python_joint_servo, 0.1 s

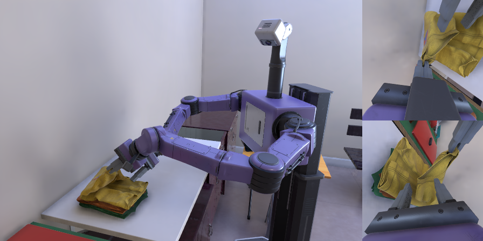R joints 85 18 81 84 17 40 -20, 664 85 99, 74 50 -44, 46 9 88, 58. L joints 82 47 105 85 -91 -55 -63, 714 185 173, 69 -38 -62, -56 27 -78, 4. Torso joints 669. Base. Camera 607 1042 610, -14 -94 -30, -99 15 0
right.servo_j([1.492, 0.317, 1.410, 1.472, 0.301, 0.701, -0.345])
right.gripper.move(0.058)
left.servo_j([1.426, 0.818, 1.825, 1.481, -1.586, -0.954, -1.096])
left.gripper.move(0.004)
torso.move(0.669)
base.move(0.000, 0.000, 0.000)

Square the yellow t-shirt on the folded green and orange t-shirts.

right.servo_j([1.495, 0.264, 1.408, 1.378, 0.342, 0.657, -0.365])
right.gripper.move(0.061)
left.servo_j([1.426, 0.819, 1.825, 1.482, -1.586, -0.952, -1.096])
left.gripper.move(0.003)
